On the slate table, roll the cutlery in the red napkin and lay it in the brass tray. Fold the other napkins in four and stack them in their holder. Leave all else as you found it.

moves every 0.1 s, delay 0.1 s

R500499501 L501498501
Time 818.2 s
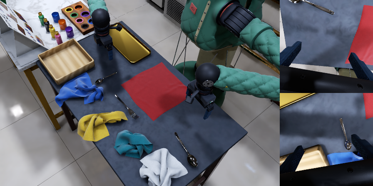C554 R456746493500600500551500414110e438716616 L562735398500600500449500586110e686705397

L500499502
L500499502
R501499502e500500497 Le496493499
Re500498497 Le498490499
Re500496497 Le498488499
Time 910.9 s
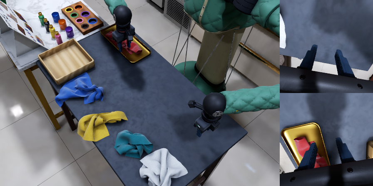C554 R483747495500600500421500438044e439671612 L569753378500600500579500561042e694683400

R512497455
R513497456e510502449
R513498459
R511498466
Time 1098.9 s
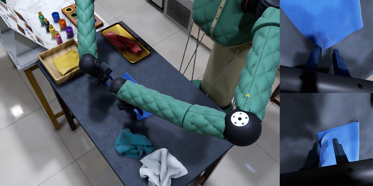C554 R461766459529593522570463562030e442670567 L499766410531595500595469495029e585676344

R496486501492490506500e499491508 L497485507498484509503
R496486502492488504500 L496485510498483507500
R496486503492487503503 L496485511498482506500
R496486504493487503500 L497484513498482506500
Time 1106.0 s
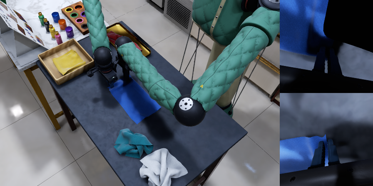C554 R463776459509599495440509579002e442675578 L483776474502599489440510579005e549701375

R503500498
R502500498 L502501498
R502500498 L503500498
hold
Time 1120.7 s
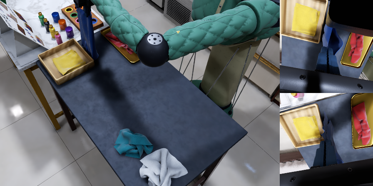C554 R423705532501599488580506560002e471647656 L437704514488599504579507561002e516658409

hold
hold
hold
hold
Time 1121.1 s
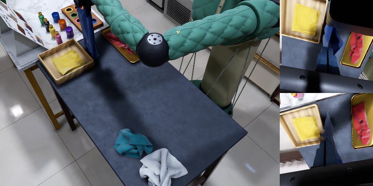C554 R423705533501599488580507560002e471647656 L437704515488599504579507561002e516658409

hold
hold
hold
hold
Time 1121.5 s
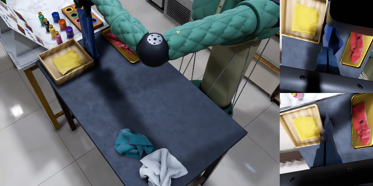C554 R423705533501599488580506560002e471647656 L437704514488599504579507561002e516658409

hold
hold
hold
hold
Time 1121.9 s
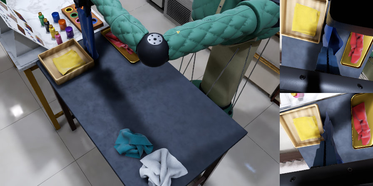C554 R423705533501599488580506560002e471647656 L437704514488599504579507561002e516658409

hold
hold
R500499498 L500499498
R497500496499500501500 L497500495
R492503492 L492503491499500501500
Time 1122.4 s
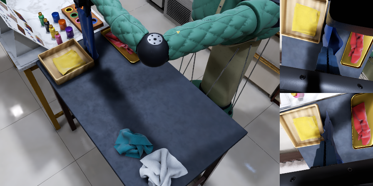C554 R423705532501599488580507560002e471647656 L436705514488599504579507561002e516658409

R488505488499501502500 L488505488499500502500
R485507485499501502500 L485507486499500502500
R483509484498500502500 L483509485499500502500
R482510484498500503500 L482510484498500503500
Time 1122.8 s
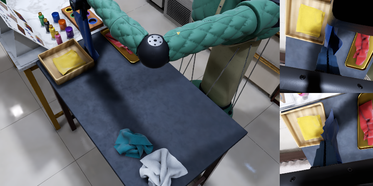C554 R417708527499599486580509560002e467647650 L430708509486599502579510561002e517660408

R483510485498500503500 L483511484498500503500e497505506
R484511485498500503500 L484512485498500502500e497506507
R484512485 L484512486499500502500e496508508
R483514485499500502500 L484514486499500502500e497510507
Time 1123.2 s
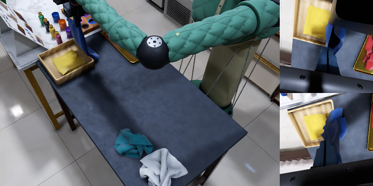C554 R409713521496598483579514559002e462648644 L422713503483599500579514560002e517661408

R483514485499500502500 L483514485498500503500
R483512485498501503500 L483513485
R484512486498501503500e488504479 L484512485499500502500
R484513486498500502500e488503478 L484512485498499503500
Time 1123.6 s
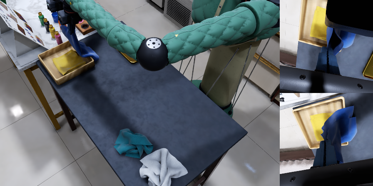C554 R401720515493598481579517559002e459650638 L414720496481598498578517560002e517664409

R483513485498500502500e488507478 L483513485
R484513485498500503500e488508477 L483514485498500503500
R483512485498500503500 L483512485
R482511485498500503500 L483511486498500503500
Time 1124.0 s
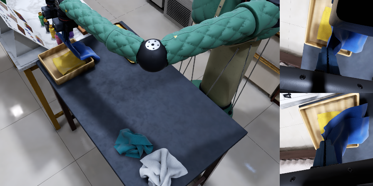C554 R393726509490597479579521558002e455651631 L407726490477597495577521560002e516666410

R482509484498500503500 L482509484498500503500
R482508484498501503500 L482508484498500503500e494505514
R481506484498501503500 L481507484498500503500
R481505484498500504500 L480505483498500504500
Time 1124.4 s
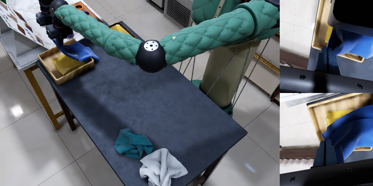C554 R384731502487596476578525557002e452653624 L398731484474596493576525559002e515667412

R481505483498500504500 L481505483498499504500
R482504485498500503500 L483503484497499504500
R485502486497500503500 L485501488
R490500492 L490500492499500502500
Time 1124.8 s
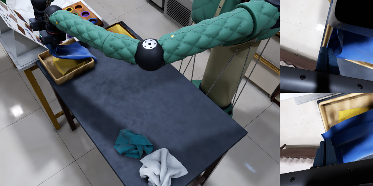C554 R376734496483595474577530557002e449655618 L390733477470595489575531559002e514669415

R494499494499500502500 L494499495499500502500
L499498497
hold
hold
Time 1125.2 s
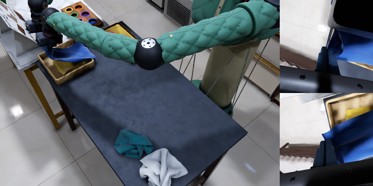C554 R373734493481594472576532556002e449656616 L387734475468594488574533559002e514669415

hold
R501498500
hold
hold
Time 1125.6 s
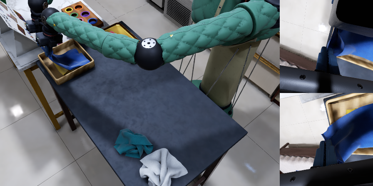C554 R373734493481594472576532556002e448656616 L387734475468594488574533559002e514669416

hold
hold
R503495501 L503495500
R504491502e497498492 L504491501
R506484503501500499500 L506484503501500499500
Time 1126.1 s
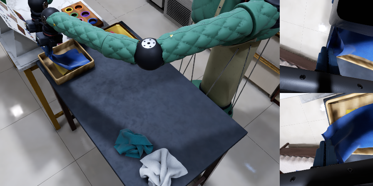C554 R374733494481594472576532556002e449655617 L387733475468594488574533559002e514668415

R508478503502500498500 L507478505502500498500
R508473504502500498500 L508473505502500498500
R507469504501500498500 L507470504501500498500
R505467503501500498500 L506468502501500498500e494489511
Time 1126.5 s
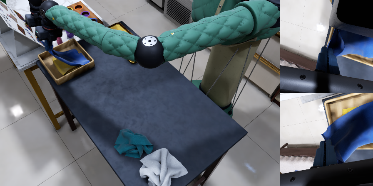C554 R376723496483595474577529557002e450650619 L390722477471595490575529559002e514664414

R503467501501500498500 L503467502501501498500e496487511
R501467499 L501467500501501499500e494487512
R500467498501500499500 L500467499501500499500
R499467497 L499467497
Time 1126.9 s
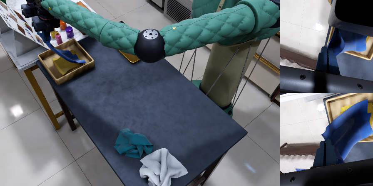C554 R376710496485596475578527557002e450646618 L390709478473596492576527559002e514656414

R497466496501500499500e496489485 L497467496
R494468494 L494468493
R490471490500500501500 L490472491
R485479487 L485478486
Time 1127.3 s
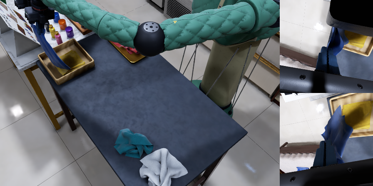C554 R373697493486596476578526557002e449641615 L387697475473596492576526560002e513650417

R480483483499500502500 L481483484499500501500
R478490481499500502500 L478490481499500502500
R479497482499500502500 L479498482498500503500
R485506487499500502500 L485506486
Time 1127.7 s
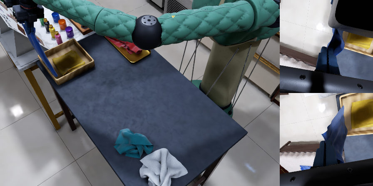C554 R363694486484595475577528557002e446640605 L377693468471595491575528559002e511649423

R493513492499501502500 L493513493499500502500e492510521
R498513498499501502500 L499513497499500502500
R501507499 L501507499
R502502500
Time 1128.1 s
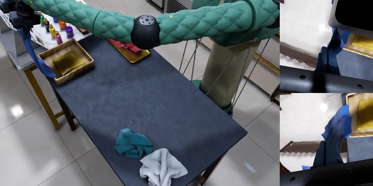C554 R361699484482595474577530556002e446643603 L375699466469595489575531559002e511650423

R502499499e497503488
L502499499
L502499499
hold
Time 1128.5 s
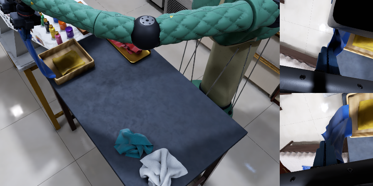C554 R361699484482595474577530556002e446642603 L375699466469595490575531559002e511651423

hold
hold
R502497500
hold
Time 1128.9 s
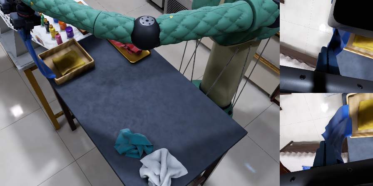C554 R361699484482595474577530556002e446642603 L375699466469595489575531559002e511651423

hold
hold
hold
hold
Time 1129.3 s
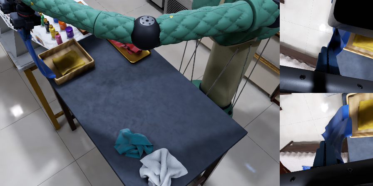C554 R361699484482595474577530556002e446642603 L375699466469595489575531559002e511651423

hold
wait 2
R501494499 L501495499
R500491498499500501500 L500491498499500501500
R498486497 L498486497
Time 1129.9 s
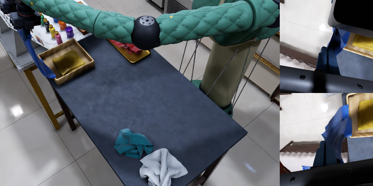C554 R361698484482595473577530556002e446642603 L374698466469595489575531559002e511650424

R497484496498500502500 L497484495499500502500
R494485493498500503500 L495485494498500503500
R493490492498500503500 L494489492498499503500
R494499493498500503500 L494499494498499503500
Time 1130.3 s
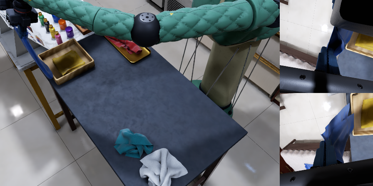C554 R358693482479593471576534555002e445640601 L372693464466593487574535558002e510647425

R497508496 L497508496
R501513500500500500500 L502513501500500500500
R505512502501500499500 L505513502501500499500
R506509504501500499500 L507510503501501499500
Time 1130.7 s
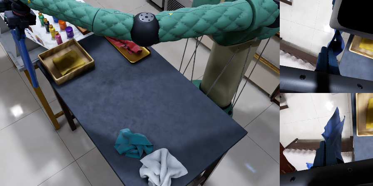C554 R357697481478593470576536555002e445643601 L370697463466593486573536558002e510650425

R506506503501500499500 L507506502501501499500
R505502501 L505502501
hold
hold
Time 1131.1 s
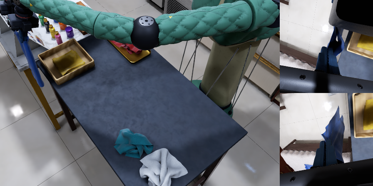C554 R358700482479593471576534555002e445643601 L372700464466593487574534558002e510652424

hold
hold
R502498500
hold
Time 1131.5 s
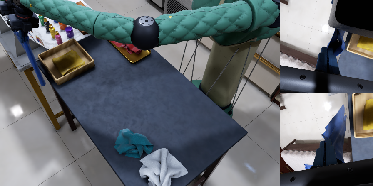C554 R358700482479593471576534555002e445644601 L372700464467593487574534558002e510652424

hold
hold
hold
hold
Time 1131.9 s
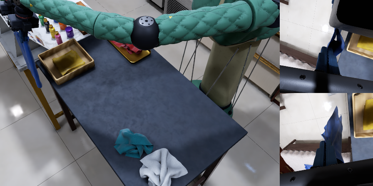C554 R358700482479593471576534555002e445644601 L372700464467593487574534558002e510652424

hold
hold
hold
hold
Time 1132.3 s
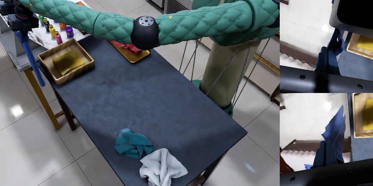C554 R358700482479593471576534555002e445644601 L372700464467593487574534558002e510652424

hold
hold
hold
hold
